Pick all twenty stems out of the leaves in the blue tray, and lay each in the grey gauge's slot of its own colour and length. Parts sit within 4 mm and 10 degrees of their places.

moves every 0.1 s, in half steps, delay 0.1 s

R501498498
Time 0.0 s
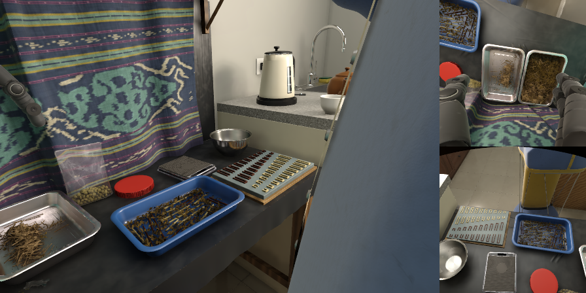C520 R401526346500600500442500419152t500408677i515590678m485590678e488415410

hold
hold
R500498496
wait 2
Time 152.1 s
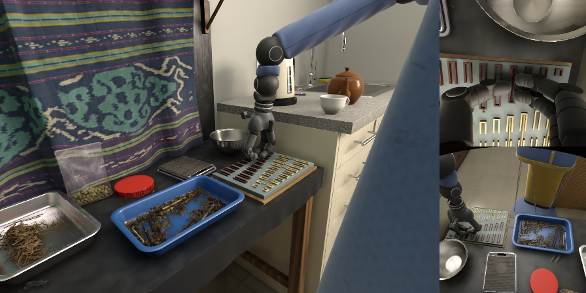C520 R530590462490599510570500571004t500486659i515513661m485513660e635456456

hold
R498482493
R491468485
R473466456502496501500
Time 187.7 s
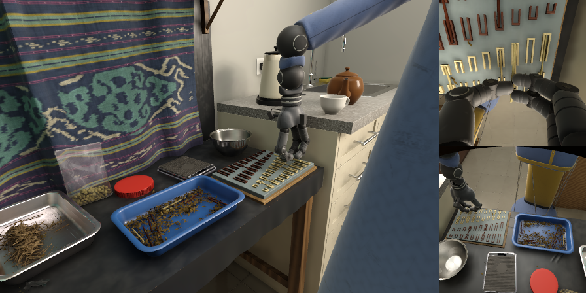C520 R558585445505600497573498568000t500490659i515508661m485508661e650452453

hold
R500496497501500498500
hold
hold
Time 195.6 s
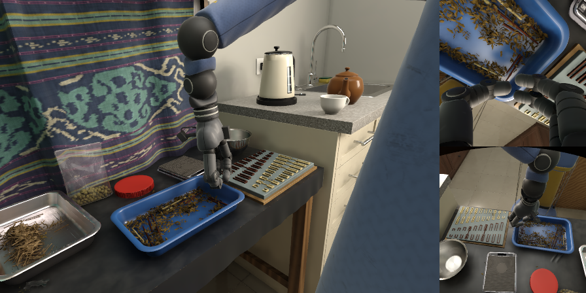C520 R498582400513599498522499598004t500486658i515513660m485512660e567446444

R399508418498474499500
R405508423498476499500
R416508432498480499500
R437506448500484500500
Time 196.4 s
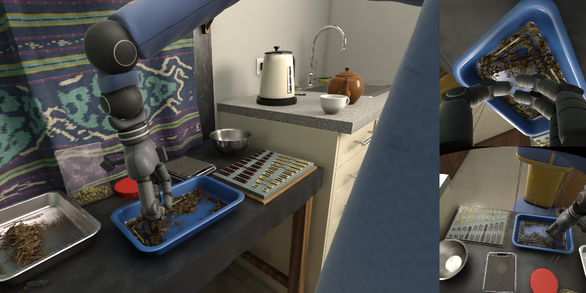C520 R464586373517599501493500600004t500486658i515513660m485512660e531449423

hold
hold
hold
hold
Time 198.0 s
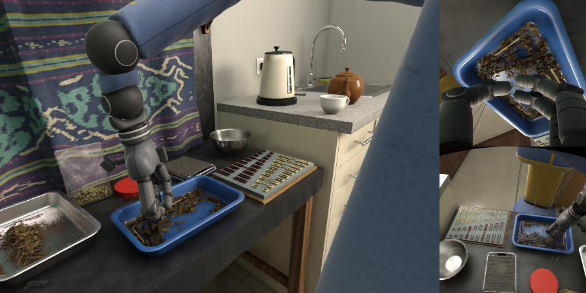C520 R464586373517599501493500600004t500486658i515513660m485512660e531449424

hold
hold
R496508499500498500500
R494520501
R494534501
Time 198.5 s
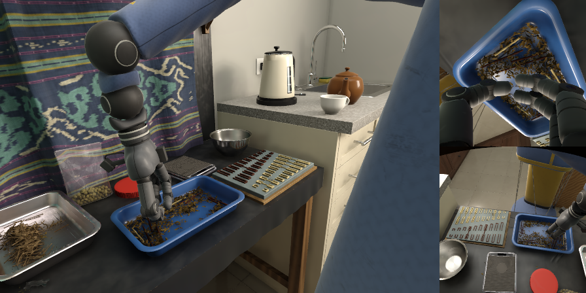C520 R464586373516599501493500600004t500486658i515513660m485512660e531450423

R494540501
R497534498
R500520497
R501512498
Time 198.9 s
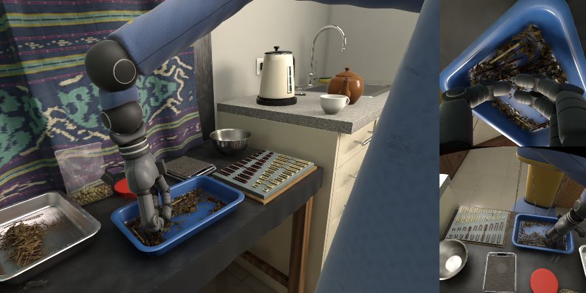C520 R463594373517599501492500600004t500486658i515513660m485512660e528455423

R501508498
hold
R501500498i500500501
R504500498
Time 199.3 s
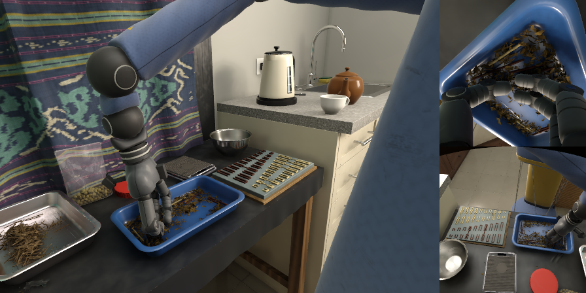C520 R463596373517599501492500600004t500486658i515512659m485512660e528457423

R510500497
R517500495
R521500493i500501502
R518500494i500502502
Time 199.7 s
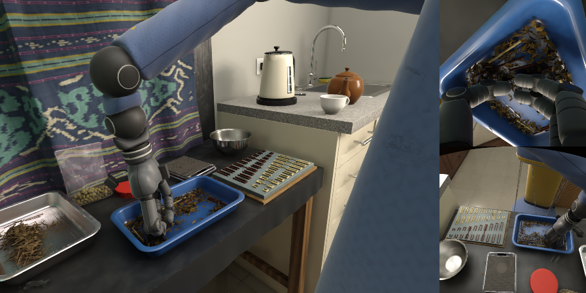C520 R465596373516599501492500600003t500486658i515511659m485512660e529457424

R511500496
R499500492
R489500489i500502502
R487500490i500502502
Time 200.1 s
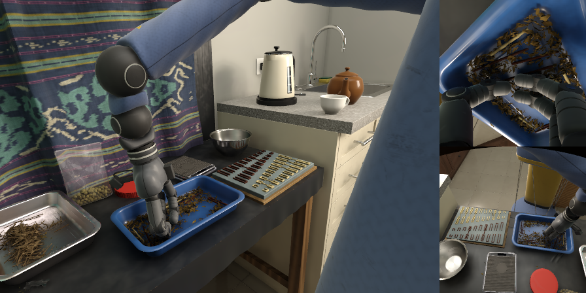C520 R467596373516599501492500600004t500486658i515512660m485512660e530456425

R491498493i500502502
R497482495
R501464496500508500500
R503462492501540506500i500500499
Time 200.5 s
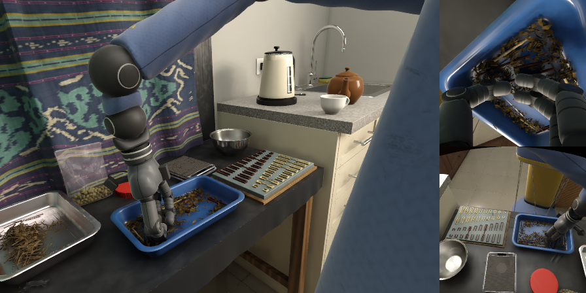C520 R465595371516599501492500600004t500486658i515513661m485512660e529456424

R508470486503572510500i500499499
R511480486503588512500e548526545
R511486483503588512500
R511488483506588512500
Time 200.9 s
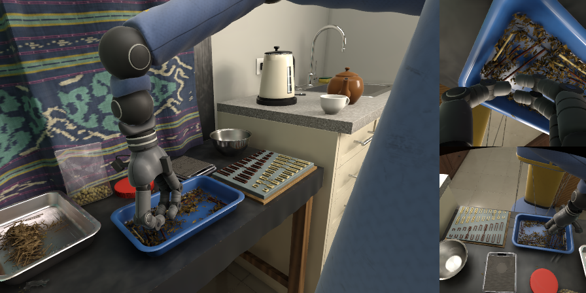C520 R466589369510599497535500594004t500486658i515513661m485512660e537457430

R509488482508588509500
R508490483508574506500
R504492488506552505500e502498501
R502496491503530502500e496480492
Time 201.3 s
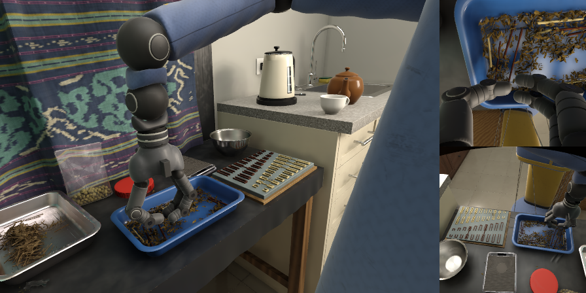C520 R468586366501600498582500557004t500486658i515513661m485512660e541462435

Re498488496
hold
R500498500500500500500
hold
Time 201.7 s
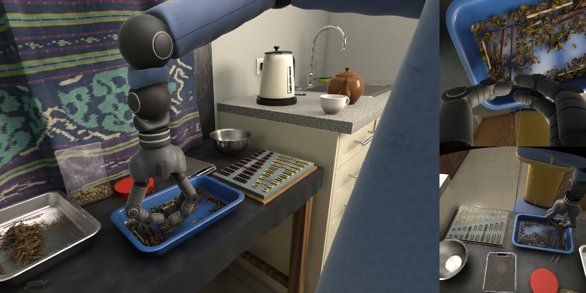C520 R468586365499600500589501546004t500486658i515513661m485512660e541459434

hold
hold
hold
hold
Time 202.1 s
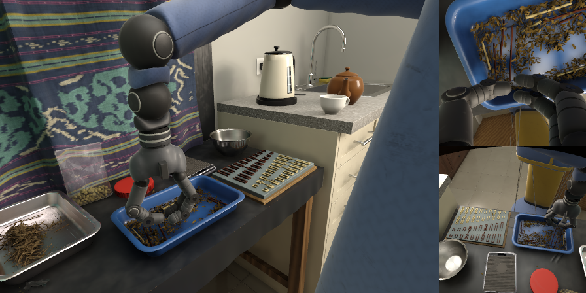C520 R468586366499600500589501546004t500486658i515513661m485512660e541459434

hold
hold
hold
hold
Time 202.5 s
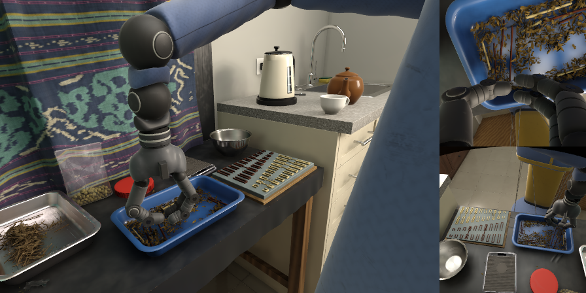C520 R468586366499600500589501546004t500486658i515513661m485512660e541459434

hold
hold
hold
hold
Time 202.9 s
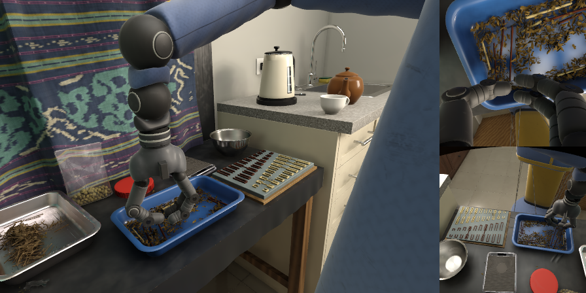C520 R468586366499600500589501546004t500486658i515513661m485512660e541459434

hold
hold
hold
hold
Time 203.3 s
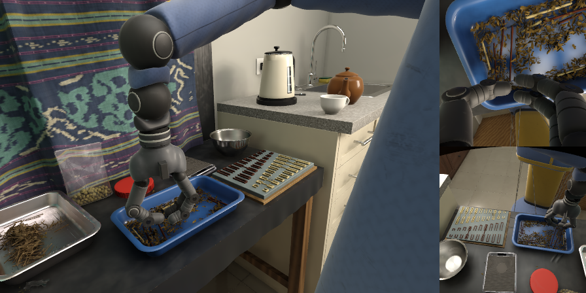C520 R468586366499600500589501546004t500486658i515513661m485512660e541459434

hold
hold
hold
hold
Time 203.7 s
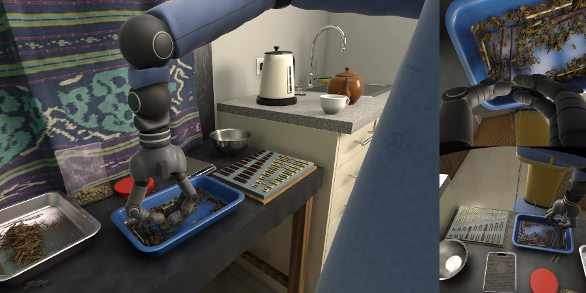C520 R468586366499600500589501546004t500486658i515513661m485512660e541459434

hold
hold
R490510510
R481522521
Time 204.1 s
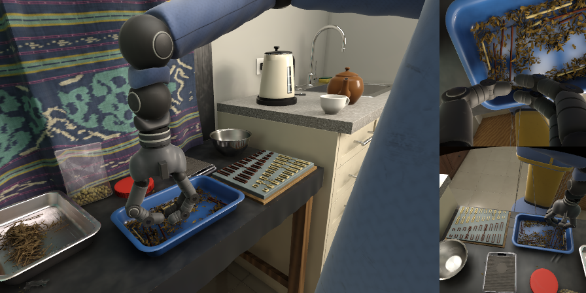C520 R468586366499600500589501546004t500486658i515513661m485512660e541459434

R477538523
R480548520500498500500
R489542511
R496524502
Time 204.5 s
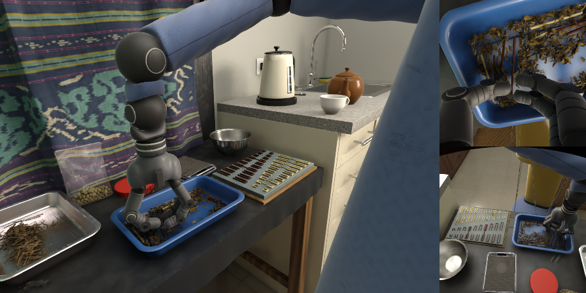C520 R464594370500600499589500546004t500486658i515513661m485512660e540465435

R500510497
R500504497
hold
Rt500503501i500495500m500496501
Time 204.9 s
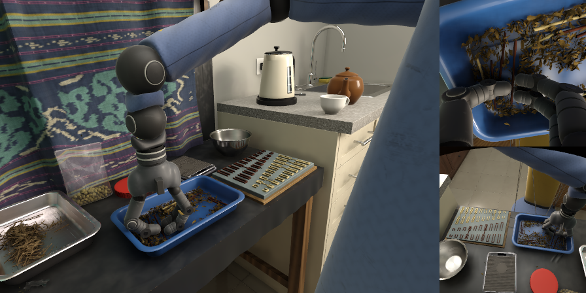C520 R464597371500600499589501547004t500486658i515513660m485512660e539467435

Rt500504501
Rt500504500i500495500m500495500
Rt500504500i500495500m500494500
Rt500500499i500499499m500499499
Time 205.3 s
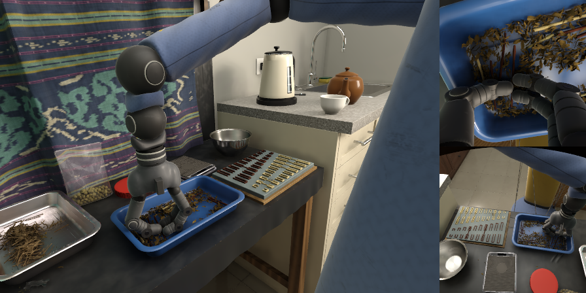C520 R464597371500600500589501546000t500489659i515509661m485509661e539467435

Rt500503498i500497498m500497498
Rt500505497i500495497m500496497
R500500497
Rm500495498
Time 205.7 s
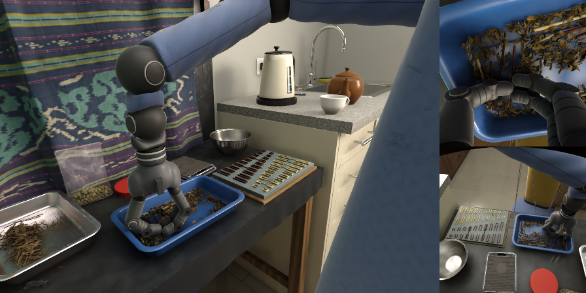C520 R464597371500600500589501546000t500489659i515508660m485508661e539467435

hold
hold
R500482497
R502460501i500496498m500496498
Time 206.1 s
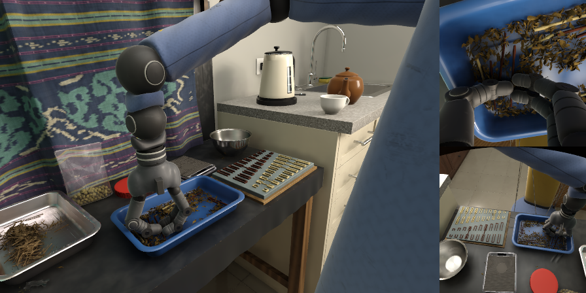C520 R464597371500600500589501546000t500489659i515508661m485508661e539467435

R516438518500498500500t500504498m500497498e533454510
R536430541500494500500i500497498
R561444571498488499500
R580466593497484498500t500503498
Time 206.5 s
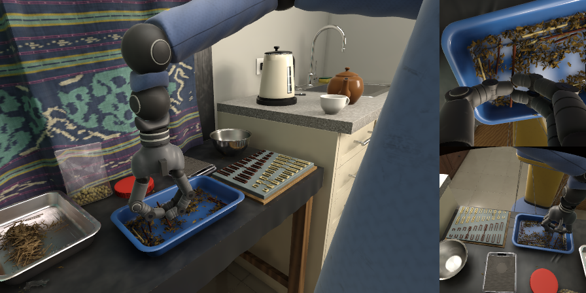C520 R467586375499600500588501548000t500489659i515508661m485508661e546459437

R589482603497482498500
R591490604498482496500e619480545
R588498602498482496500e613486538
R586506601498482496500e611496534
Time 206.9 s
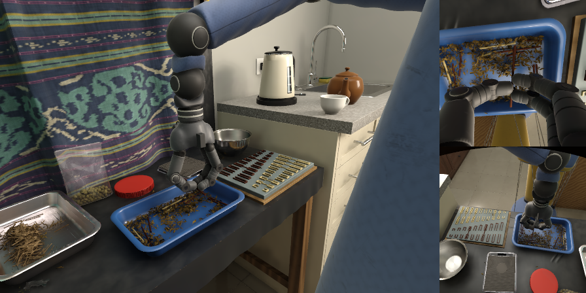C520 R485582396500600498581501559000t500489659i515508661m485508661e571454448

R583512598498484496500e606502530
R576514588500486497500
R558510566500488497500
R536506541501492498500
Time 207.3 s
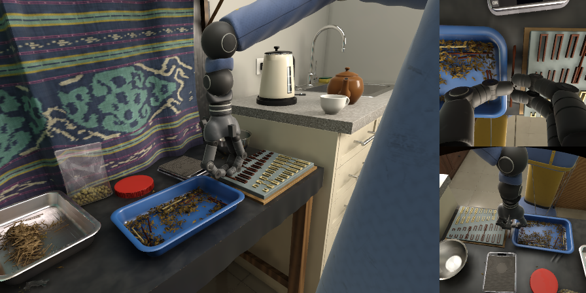C520 R501584415502600496574501567000t500489659i515508661m485508661e593453454

R516502518501496498500
R503500502
hold
hold
